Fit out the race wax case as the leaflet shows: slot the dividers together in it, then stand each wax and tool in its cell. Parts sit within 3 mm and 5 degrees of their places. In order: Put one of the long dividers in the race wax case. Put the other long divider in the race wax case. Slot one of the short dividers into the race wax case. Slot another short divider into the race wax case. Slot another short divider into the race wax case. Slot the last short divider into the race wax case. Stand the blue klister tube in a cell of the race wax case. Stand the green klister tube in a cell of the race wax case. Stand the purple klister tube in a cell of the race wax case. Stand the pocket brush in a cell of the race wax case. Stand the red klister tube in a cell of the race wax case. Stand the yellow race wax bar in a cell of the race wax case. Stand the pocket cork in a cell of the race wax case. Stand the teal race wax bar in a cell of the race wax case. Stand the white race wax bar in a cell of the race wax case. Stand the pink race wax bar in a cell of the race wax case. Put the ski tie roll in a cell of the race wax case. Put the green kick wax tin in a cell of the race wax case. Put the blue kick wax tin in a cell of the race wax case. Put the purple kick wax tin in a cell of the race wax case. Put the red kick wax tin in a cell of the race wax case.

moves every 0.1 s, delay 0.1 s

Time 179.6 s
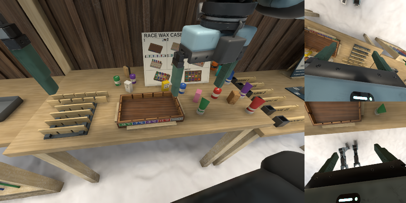C545 R526543302500600500596500528110e601507297 L442531282500600500404500473110e383500237 E484545

hold
B505499497
B516496489
B531491479
B544488471
B551486467
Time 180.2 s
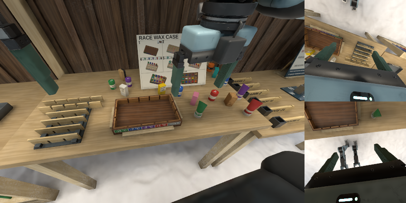C545 R526543302500600500596500528110e600507297 L442531282500600501404501473110e383500234 E484545

B550486467
B544487471
B532491479
B516496489
hold
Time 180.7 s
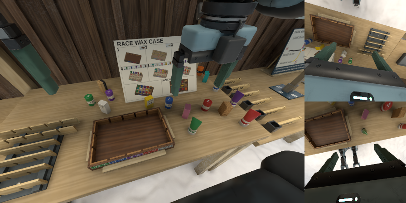C545 R526543302500600499596500528110e600507295 L442531282500600500404500473110e383499234 E484545

hold
hold
hold
hold
hold
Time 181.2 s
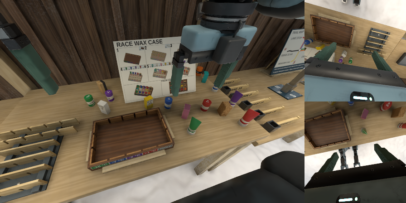C545 R526543302500600500596500528110e600507297 L442531282500600500404500473110e383500237 E484545

hold
L492508504500506500460
L482517509500514500460
L471526513500521500460
L465532516500526500460
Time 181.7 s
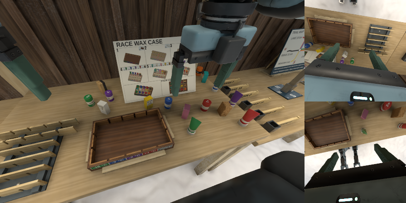C545 R526543302500600500596500528110e601507297 L435538285500600500400500492077e378506237 E484545

L462536518500528500460e482529494
L462536519500529500461e485525493
L462536519500530500500
L461536518500530500500
L461536518501530500500
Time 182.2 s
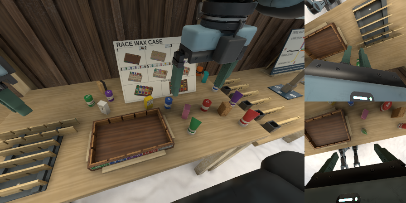C545 R526543302500600500596500528110e601507297 L413558295501600500411501545024e370521234 E484545

L461535518501530500500
L462536519500530501500
L462536519500530501500e496515497
L464535518501529500500
L467533516501526500500
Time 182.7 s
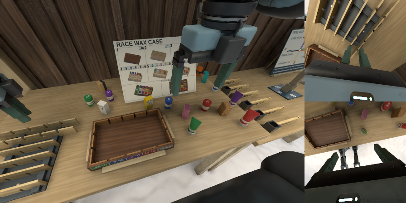C545 R526543302500600500596500528110e601507297 L394575304500600499444501583024e368530232 E484545

L473530513501523500500
L480526510501518500500
L488520506501511500500
L494515504
L498508501
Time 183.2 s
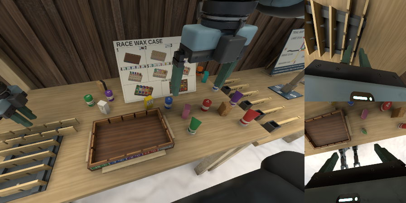C545 R526543302500600500596500528110e601507297 L383590309500600500473500596024e367537233 E484545

hold
hold
hold
hold
L499508499
L498515498499501501500
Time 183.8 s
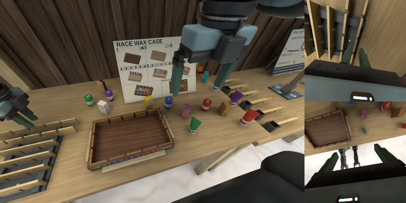C545 R526543302500600500596500528110e601507297 L383591309500600500473500596024e367538233 E484545

L498519499e500505500
L499518500500500500500e500502500
L500514500e500502500
L500510500e500504500
hold
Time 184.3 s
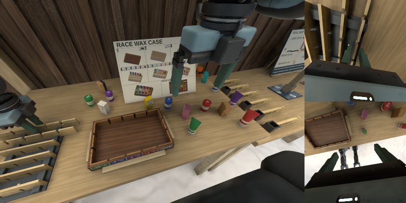C545 R526543302500600500596500528110e601507297 L382601309500600500474500596024e367541233 E484545

hold
L500499500500500500476
hold
hold
hold
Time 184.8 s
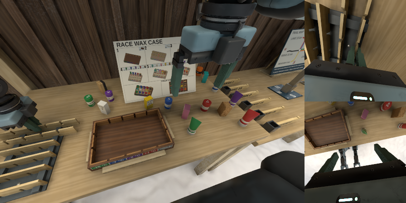C545 R526543302500600500596500528110e601507297 L382601309500600499474500596005e367541233 E484545

hold
hold
L500492500
L502483500
L508473500
L518468500
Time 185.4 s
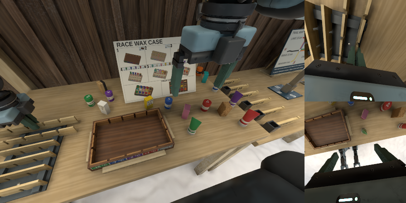C545 R526543302500600500596500528110e601507297 L383596309500600500473500596005e367540233 E484545

L535473501
L550482501e508489514
L557491502e512490519
L559496502500500500500
L560498502500500500500
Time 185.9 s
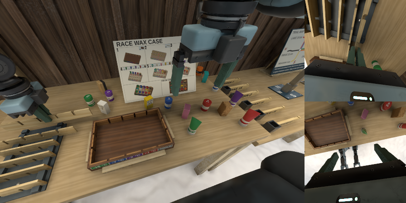C545 R526543302500600500596500528110e600507297 L406585310500600500473500596005e371534239 E484545

L559500501
L559499502500500500500e523495528
L559499502e526493528
L559499502
L559500502
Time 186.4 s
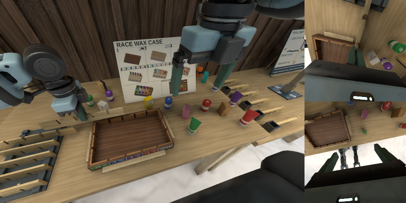C545 R526544302500600500596500528110e601507297 L439585311499600500473500596005e382532255 E484545

L558500502
L557500502e538495526
L551502502
L543505501501500500500
L529510501
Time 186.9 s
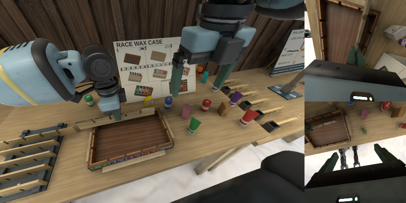C545 R526544302500600500596500528110e600507297 L469586312499600500473500596005e402531269 E484545

L518513501
L508511501
L502509500
hold
hold
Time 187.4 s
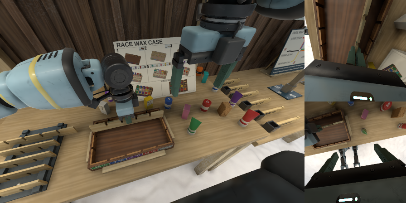C545 R526544302500600500596500528110e601507297 L476591312500600500473500596005e409534273 E484545

hold
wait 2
L499504499
L498507497
L498507498
L499505500
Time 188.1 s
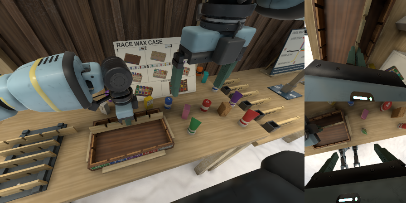C545 R526544302500600500596500528110e601507297 L475593311500600500473499596005e408535273 E484545

L500504500
hold
hold
hold
L500506500
L500513500
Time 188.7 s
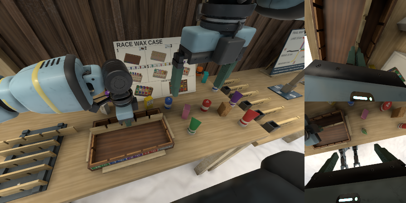C545 R526544302500600500596500528110e601507297 L475594311500600500473499596005e408536273 E484545

L499515500
L499513500e499504500
L500509500e500500500
L500505500500500500517e500501500
hold
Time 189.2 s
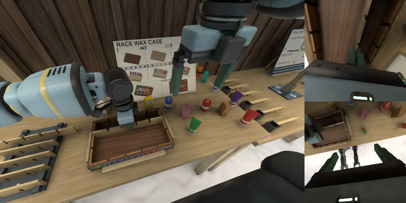C545 R526543302500600500596500528110e601507297 L475600311500600501474499596005e408538273 E484545

hold
hold
L500500500
hold
hold
L500489500
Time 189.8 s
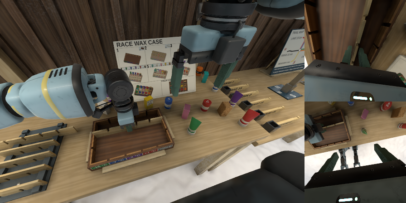C545 R526543302500600500596500528110e601507297 L475601311500600500474499596022e408539273 E484545

L498479499
L486474498
L472476496500500500503
L457483494
L447490493e460493474
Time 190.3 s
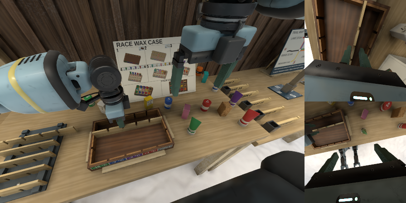C545 R526543302500600500596500528110e601507297 L467590310500600501474499596025e402534270 E484545

L444495492
L444497492
L443498493
L443499493e468501466
L444499492499500500500e471500465
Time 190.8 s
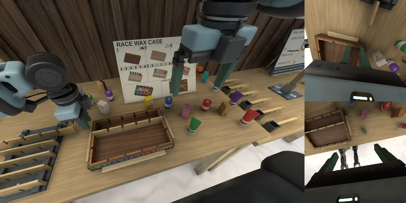C545 R526543302500600500596500528110e601507297 L436588306500600501473499596025e382534254 E484545

L444498492e474502465
L443498493e478504467
L444498493500500500500e481502468
L446499493e484501469
L450501493
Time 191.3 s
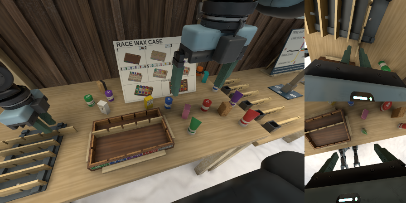C545 R526543302500600500596500528110e601507297 L405587301500600500474500596025e368535235 E484545

L458504494
L466507496
L478508498
L489510499
L496507499
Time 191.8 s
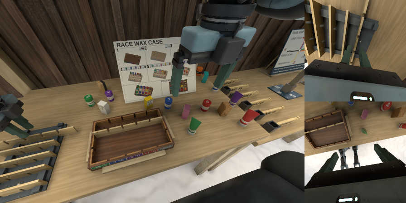C545 R526544302500600500596500528110e601507297 L386591299500600500473500596025e364538225 E484545

hold
hold
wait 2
L499508501
L499516501500500499500
L499519501
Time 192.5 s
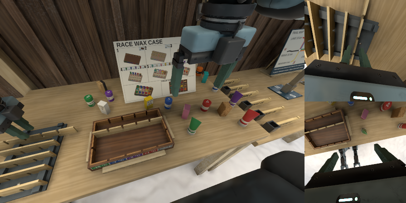C545 R526543302500600500596500528110e601507297 L385594299500600500474500596025e363540225 E484545

L499518501
L500515500
L500510500
hold
hold
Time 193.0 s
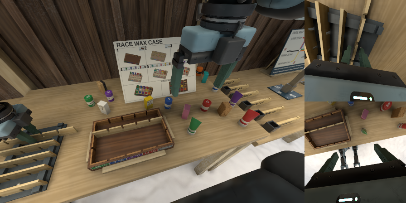C545 R526543302500600500596500528110e601507297 L385601299501600500474500596025e363542225 E484545

L500500500500500500475
hold
hold
hold
hold
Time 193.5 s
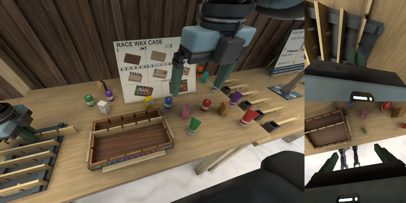C545 R526543302500600500596500528110e601507297 L385602299501600500474500596005e363542225 E484545

L500500500
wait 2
L500493500
L501483500e500492500
L508473499e501486502
L519467499
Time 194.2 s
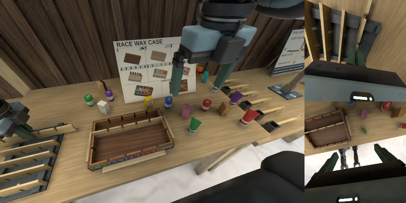C545 R526543302500600499596500528110e601507297 L387595299501600500473500596005e364539225 E484545

L536472499
L550482499
L557491499
L559496499500500500500e512493525
L559499499e516492529
